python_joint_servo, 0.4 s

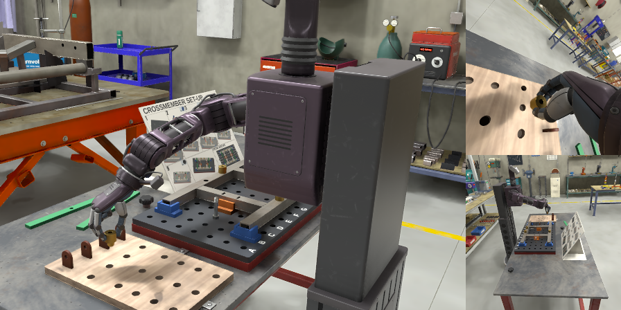R joints 74 14 -98 106 48 -53 42, 413 138 78, 0 0 -100, 49 87 0, 18, tips 13 23 104, 20 54 105, 5 53 105, -8 36 47, -18 35 43. Torso joints 694. Base. Camera -338 837 588, 50 -81 -31, -84 -54 3
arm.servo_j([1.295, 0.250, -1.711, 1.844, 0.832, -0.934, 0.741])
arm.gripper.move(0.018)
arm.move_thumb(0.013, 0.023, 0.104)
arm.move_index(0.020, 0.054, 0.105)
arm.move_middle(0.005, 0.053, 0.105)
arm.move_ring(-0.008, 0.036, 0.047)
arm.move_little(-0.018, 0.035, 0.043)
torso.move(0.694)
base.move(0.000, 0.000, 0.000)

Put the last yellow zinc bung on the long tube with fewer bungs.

arm.servo_j([1.403, 0.528, -1.697, 2.034, 0.986, -0.896, 0.621])
arm.gripper.move(0.004)
arm.move_thumb(0.014, 0.036, 0.101)
arm.move_index(0.019, 0.046, 0.103)
arm.move_middle(0.005, 0.047, 0.103)
arm.move_ring(-0.008, 0.035, 0.047)
torso.move(0.695)
base.move(0.000, 0.000, -0.001)
